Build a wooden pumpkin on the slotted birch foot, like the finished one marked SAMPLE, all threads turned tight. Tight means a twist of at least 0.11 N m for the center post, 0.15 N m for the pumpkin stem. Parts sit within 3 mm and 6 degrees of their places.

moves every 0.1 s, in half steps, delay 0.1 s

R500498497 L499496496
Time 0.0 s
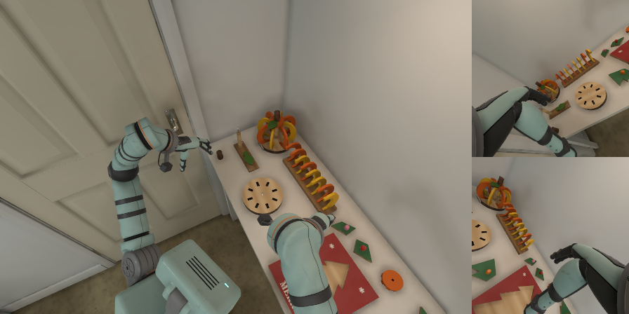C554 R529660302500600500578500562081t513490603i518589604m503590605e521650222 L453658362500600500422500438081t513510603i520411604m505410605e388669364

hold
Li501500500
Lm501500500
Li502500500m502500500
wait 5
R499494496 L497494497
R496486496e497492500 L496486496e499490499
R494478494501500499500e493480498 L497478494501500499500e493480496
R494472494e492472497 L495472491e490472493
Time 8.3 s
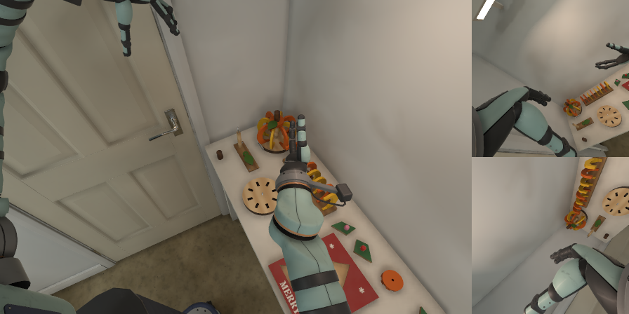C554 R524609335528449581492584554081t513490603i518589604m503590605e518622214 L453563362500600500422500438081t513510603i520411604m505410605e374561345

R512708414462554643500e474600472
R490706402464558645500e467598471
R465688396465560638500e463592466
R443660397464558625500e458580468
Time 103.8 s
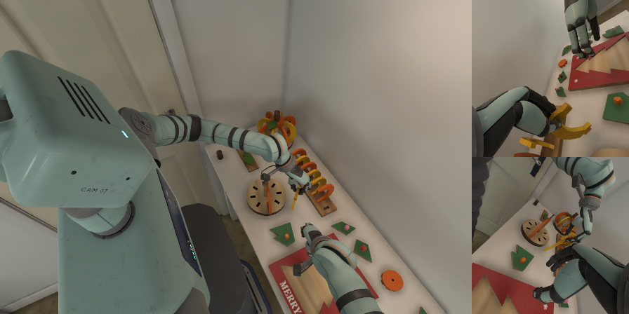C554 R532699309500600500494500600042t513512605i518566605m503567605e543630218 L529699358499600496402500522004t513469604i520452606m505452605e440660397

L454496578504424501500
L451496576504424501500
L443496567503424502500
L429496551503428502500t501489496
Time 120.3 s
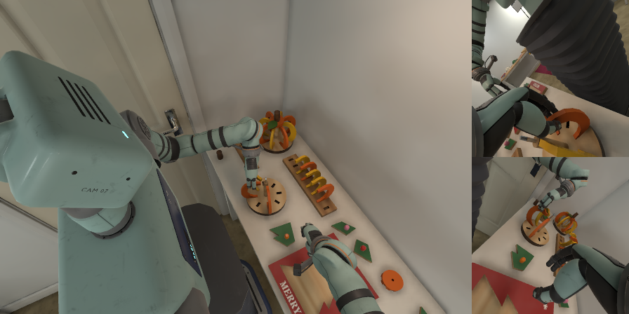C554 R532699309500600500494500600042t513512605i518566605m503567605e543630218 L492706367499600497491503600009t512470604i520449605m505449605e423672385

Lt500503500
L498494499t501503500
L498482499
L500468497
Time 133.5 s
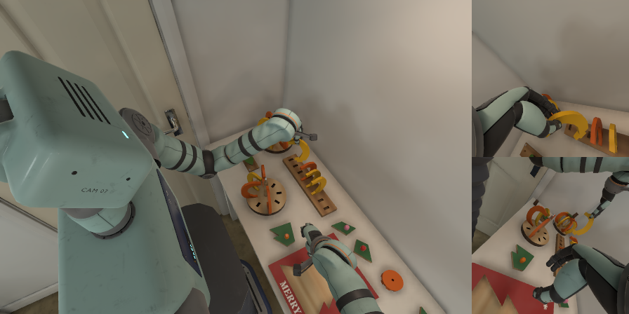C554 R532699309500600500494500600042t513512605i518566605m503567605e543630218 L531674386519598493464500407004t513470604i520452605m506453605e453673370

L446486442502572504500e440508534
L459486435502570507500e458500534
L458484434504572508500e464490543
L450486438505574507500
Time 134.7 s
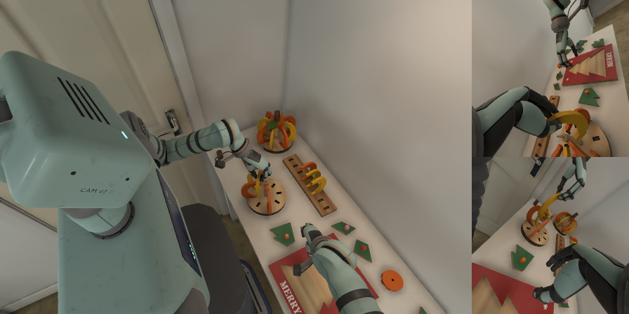C554 R532699309500600500494500600042t513512605i518566605m503567605e543630218 L498688358499600499409499542004t513470604i520452605m506453605e414673381

L491580495503548500500e483504489
L496552499501528498500
L497526500
hold
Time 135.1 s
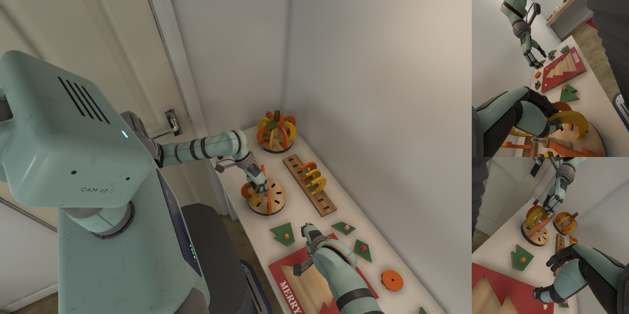C554 R532699309500600499494501600042t513512605i518566605m503567605e543630218 L497701358499600500422499563004t513470604i520452605m506453605e411674379

hold
Lt500489496m499506498
hold
L498498499
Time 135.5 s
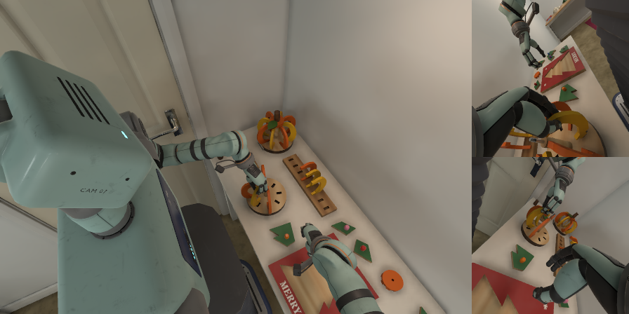C554 R532699309500600500494500600042t513512605i518566605m503567605e543630218 L497701358499600500422499562004t512470604i520452605m505453605e411674379

L500500497500504500500
L501502493500506500500
L501500493500506500500
hold
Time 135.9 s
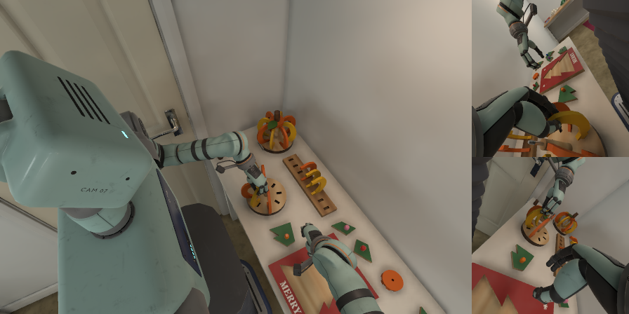C554 R532699309500600500494500600042t513512605i518566605m503567605e543630218 L498702357499600500424499565004t512470604i520452605m505453606e412674380

L498498499
L498500499
L498502499
hold
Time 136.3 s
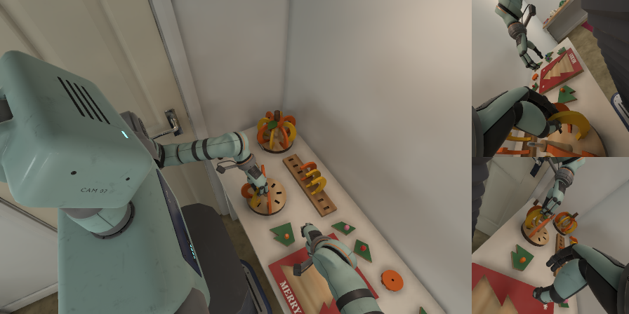C554 R532699309500600500494500600042t513512605i518566605m503567605e543630218 L498702357499600500424499566004t512470604i520452605m505453606e412674379

L498502499
L498504499
L497504500
L496508502497504500500
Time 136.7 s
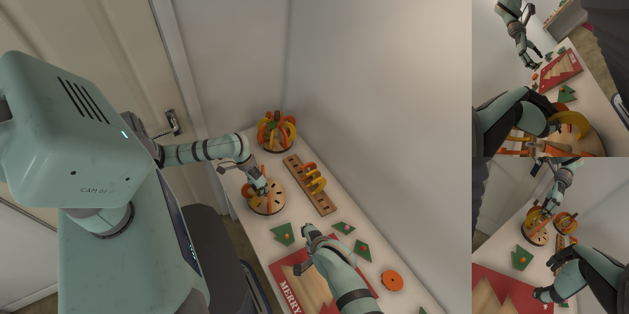C554 R532699309500600500494500600042t513512605i518566605m503567605e543630218 L498703357500600500424500565004t512469604i520453605m505453605e412674379

L498498499500502500500
L500492497500500500500
hold
hold
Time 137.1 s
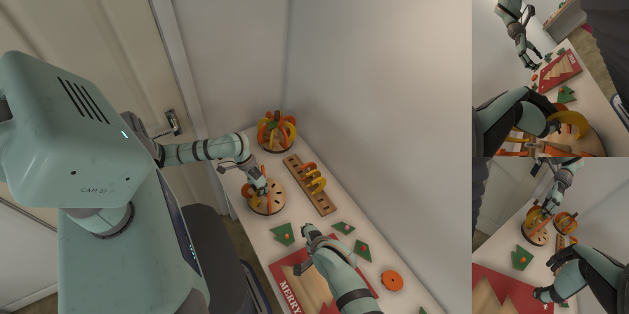C554 R532699309500600499494501600042t513512605i518566605m503567605e543630218 L498703356499600499425500566004t512470604i520453605m505453606e412674380

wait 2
L498496499498502499500
hold
L500496500500498500500
L502496501502494501500
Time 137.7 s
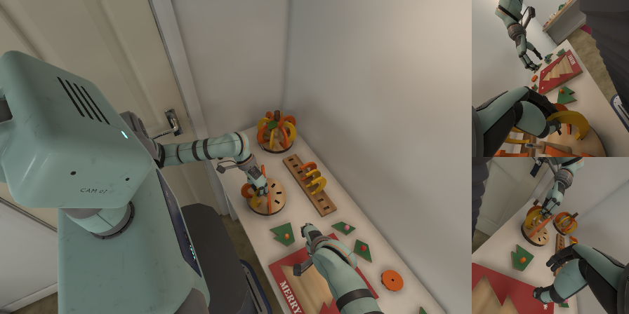C554 R532699309500600500494500600042t513512605i518566605m503567605e543630218 L498703356500600498426501567004t512470604i520453605m505453606e412674380

L503496500502490501500
L501498498
L498500499
L497502500
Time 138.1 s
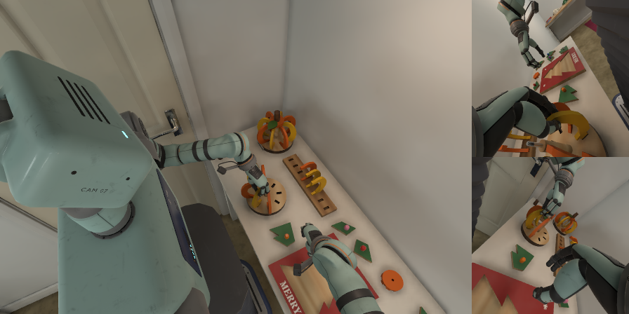C554 R532699309500600500494500600042t513512605i518566605m503567605e543630218 L499703357499600499422500563004t512470604i520453605m505453606e412674379

L497502500
L498502499
L498504499500500497500
L496504502498502496500
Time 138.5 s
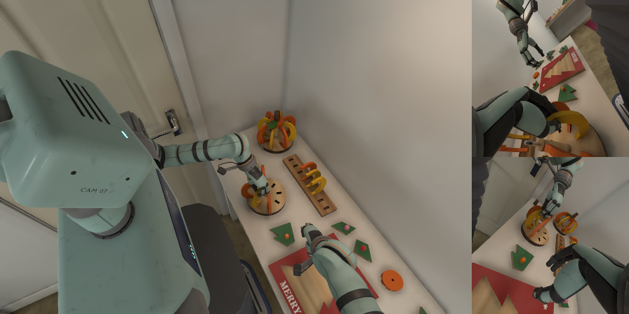C554 R532699309500600499494500600042t513512605i518566605m503567605e543630218 L499704357499600499423500563004t512470604i520453605m505453606e411674378

L493504502497504495500t501490497m500507496
L492506504497506495500
L492508504497506495500
hold
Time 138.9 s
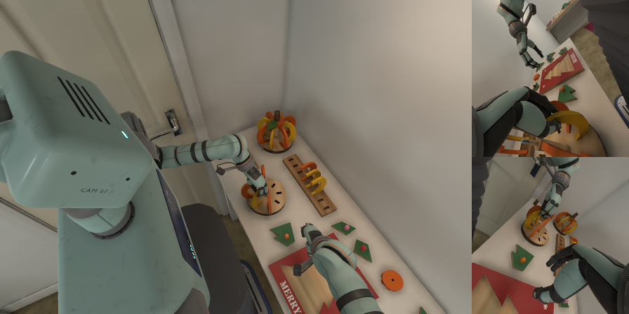C554 R532699309500600500494500600042t513512605i518566605m503567605e543630218 L498706357503600497425504566005t512470604i520453605m506453605e409674378

hold
hold
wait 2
L500498497
hold
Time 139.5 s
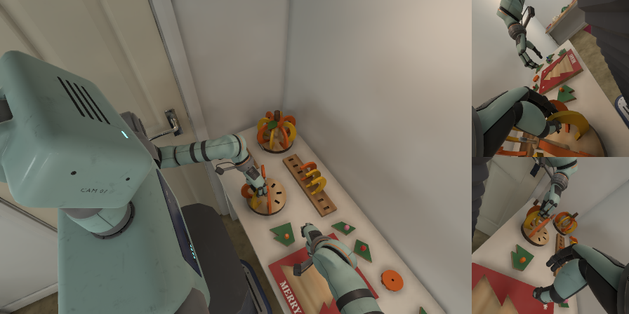C554 R532699309500600500494500600042t513512605i518566605m503567605e543630218 L497706357504600496425505566005t512470604i520453605m506453605e409674378

hold
Lt501491498i499504499m499505498
Lt501497499i500502499m500502499
Lt500501500i500499500m500499500
Lt500501500i500499500m500499500
Lt500502500i500498500m500498500
Lt500502500i500497500m500498500
Lt500503500i500496500m500497500
Lt500502500m500496500
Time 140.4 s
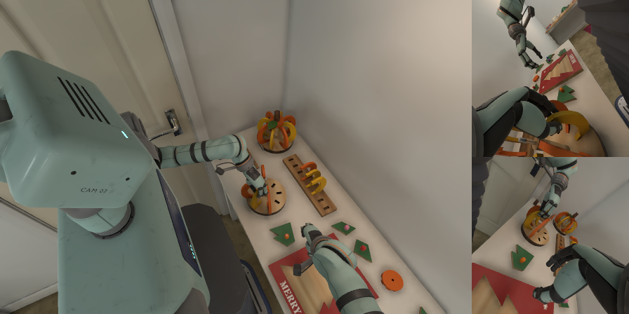C554 R532699309500600500494500600042t513512605i518566605m503567605e543630218 L498706357504600496425505566010t512473604i520450605m506450605e409674378

Li500498500
Lt501501500
L498496499i500499500
L498484499m499499500
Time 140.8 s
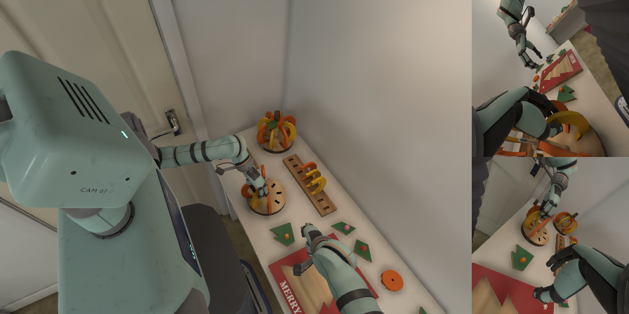C554 R532699309500600500494500600042t513512605i518566605m503567605e543630218 L498706357504600496425505566015t512475604i520447605m506447605e409674378

L500468500
L516466502500502500500e525496517
L536470506500504500500e548496520
L566472513502512501500e582490529
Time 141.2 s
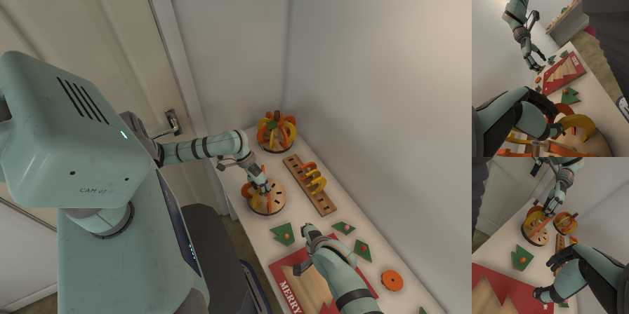C554 R532699309500600500494500600042t513512605i518566605m503567605e543630218 L502700358504600496426505567016t513475604i520447605m505446605e414673382

L590476518502520501500e609482532
L603486517502524501500e620478523
L606498517503526502500e623474508
L606504517504528501500e625466496
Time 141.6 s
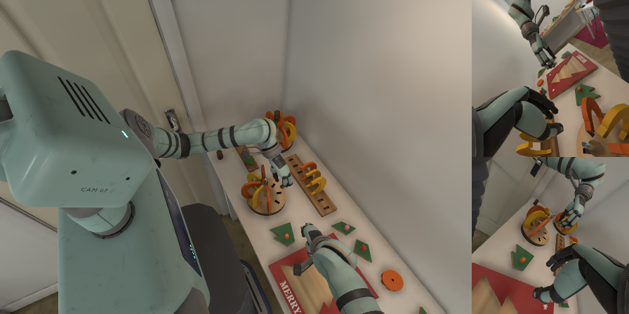C554 R532699309500600499494501600042t513512605i518566605m503567605e543630218 L524698363501600497440503580016t513475604i520447605m505446605e441668387

L607506516504528498500e624458485
L603506515504526498500e624450475
L596504514503522500500
L575500511503516500500
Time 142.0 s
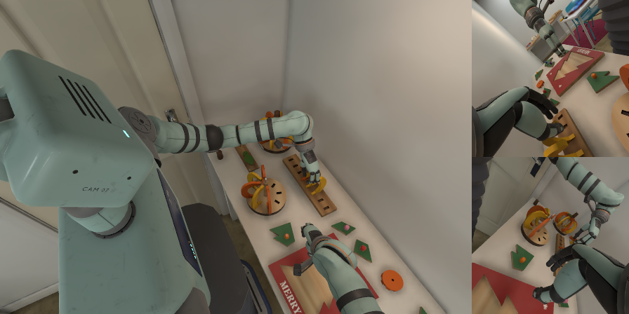C554 R532699309500600499494500600042t513512605i518566605m503567605e543630218 L547700367499600498457501590016t513475604i520447605m505446605e468657383

L551498507504508498500
L523500503
L504498501
hold
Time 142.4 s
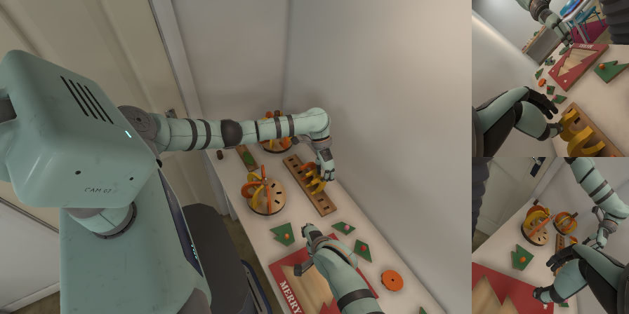C554 R532699308500600500494500600042t513512605i518566605m503567605e543630217 L555700368500600500460500592016t513475604i520447605m505446605e476651379

hold
hold
hold
L497508498
L497518498
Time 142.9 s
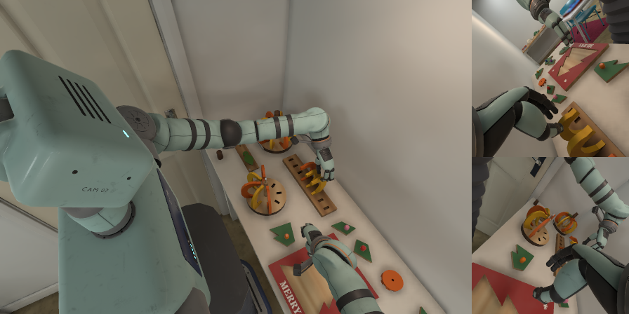C554 R532699309500600500494500600042t513512605i518566605m503567605e543630218 L555700368500600500460500592016t513475604i520447605m505446605e476651379

L496522499
L496520499t500497500i500502500m500503500
L496512499t500495500i500504500m500505500
L498502499i500504500m500505500
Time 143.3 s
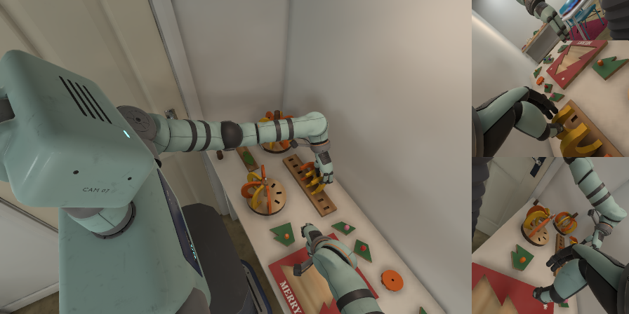C554 R532699309500600500494500600042t513512605i518566605m503567605e543630217 L554706368500600500460500592014t513474604i520448605m505447605e477651378

Lt500495500i500505500m500505500
Lt500496500i500505500m500505500
Lt500501500i500505500m500501500
Lt500495498i499501499m500502498
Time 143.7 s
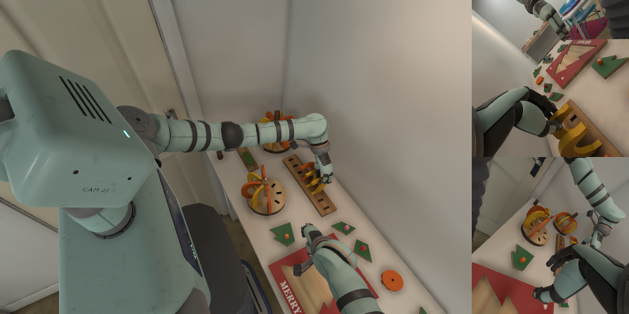C554 R532699309500600500494500600042t513512605i518566605m503567605e543630218 L554706368500600500460500592006t513471605i521452606m505452606e477651378

Lt501490496i499502498m500504497
L497494500t502485495i499503498m500505497
L497474500t501487496i499505498
L494458498500502500500t501489496
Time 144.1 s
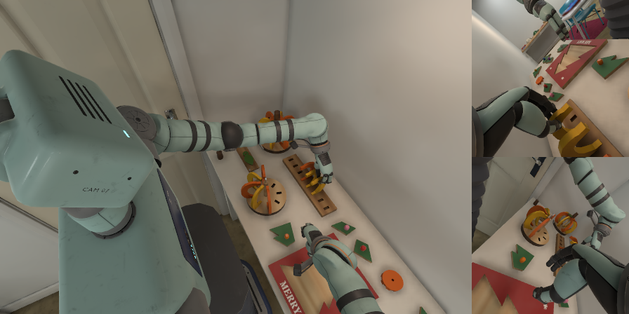C554 R532699309500600500494500600042t513512605i518566605m503567605e543630218 L554705368500600500460500592005t513469604i520452605m505452605e477651378

L478464496500512500500m499506497
L459478494500526500500
L440490489500544500500
L427494483499558502500
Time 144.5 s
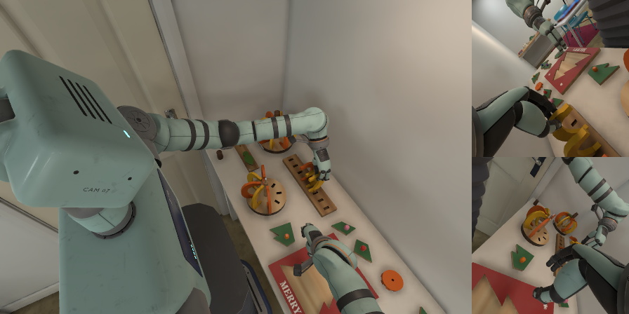C554 R532699309500600500494500600042t513512605i518566605m503567605e543630217 L549699367500600501474499596005t513469604i520452605m505452605e472653381

L427496483499564502500
L431498484500564500500
L433498485502562501500
L431498484500562503500
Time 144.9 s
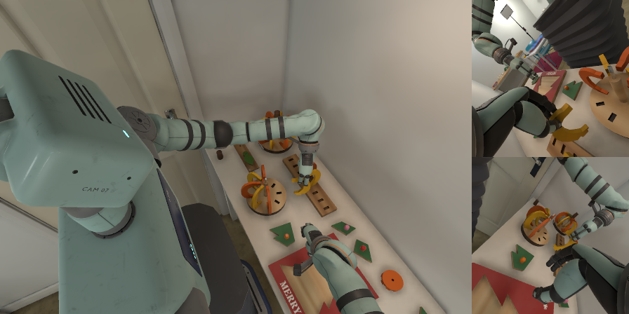C554 R532699309500600500494500600042t513512605i518566605m503567605e543630218 L533698363501600501521499598005t513469604i520452605m505452605e468655384

L428500484499560502500
L431502484499554502500
L450506489499536502500
L471512495499518502500
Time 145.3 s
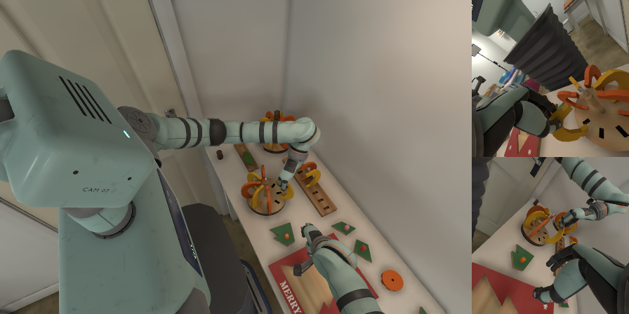C554 R532699309500600500494500600042t513512605i518566605m503567605e543630218 L519699360502600501559498581005t513469604i520452605m505452605e463656388

L487508497500508503500
hold
hold
hold
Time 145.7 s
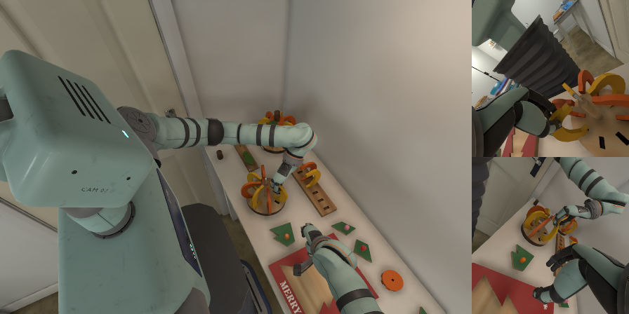C554 R532699309500600500494500600042t513512605i518566605m503567605e543630218 L517701359500600501563499578005t513469604i520452605m505452605e463656388

L497498498
L494500495500504500500
L492502494500508500500
L494502495
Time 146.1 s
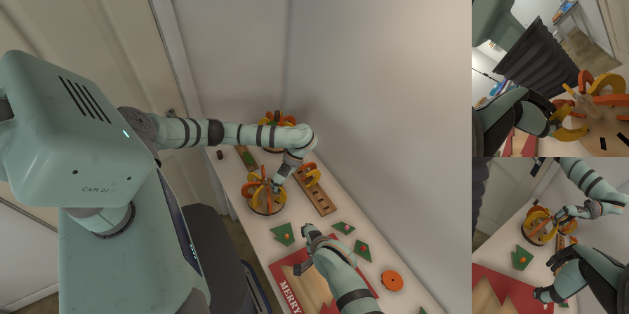C554 R532699309500600500494500600042t513512605i518566605m503567605e543630218 L516702359500600501565499576005t513469604i520452605m505452605e463657388

hold
Lt500489496m500505498
L497500500
L497502500
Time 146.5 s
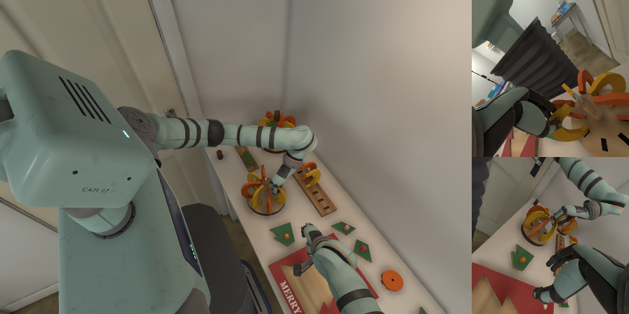C554 R532699309500600500494500600042t513512605i518566605m503567605e543630218 L516702358500600501566499575005t513469604i520452605m505452605e463657387

hold
L498500499
L498502499
L499504502499502502500
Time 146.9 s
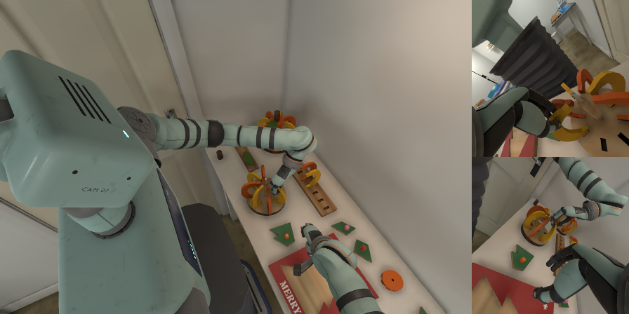C554 R532699309500600500494500600042t513512605i518566605m503567605e543630218 L516703358500600501566499576005t512469604i520452605m505452605e463657387

L500506503498504503500
L502508504496506502500
L502508504496506502500
L502504501
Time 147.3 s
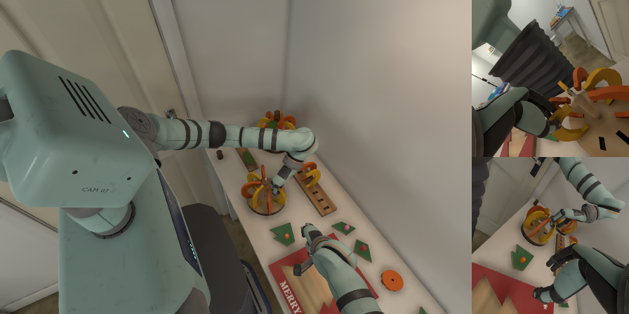C554 R532699309500600500494500600042t513512605i518566605m503567605e543630218 L516705359498600498568503573005t513469604i520452605m505452605e465657385

hold
L497498500
hold
hold
hold
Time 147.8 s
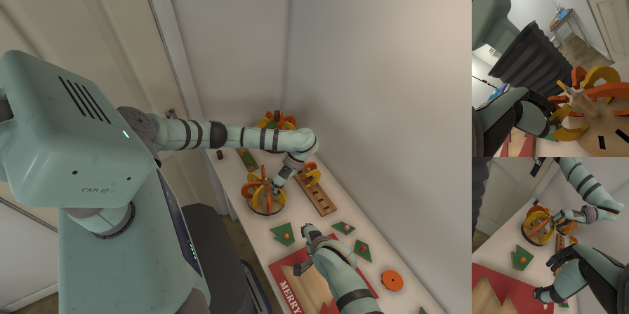C554 R532699309500600500494500600042t513512605i518566605m503567605e543630218 L516706359498600498569503573005t513469604i520452605m505452605e465657385

hold
L497498500
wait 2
Lt501492498m500504499
Lt500497499i500502499m500501499
Lt500501500i500499500m500499500
Lt500501500i500498500m500498500
Lt500502500i500498500m500498500
Lt500502500i500497500m500497500
Lt500503500
Lt500502500i500498500m500497500
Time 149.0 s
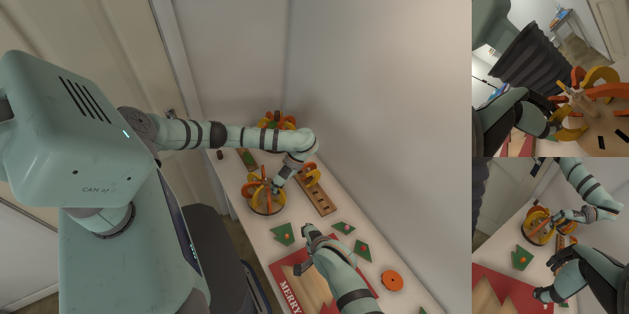C554 R532699309500600500494500600042t513512605i518566605m503567605e543630218 L516706359498600498569503573011t512472604i520449605m505449605e465657385

L497496500t500502500
L497482500i500499500
L502468501500498500500
L520470510500484500500
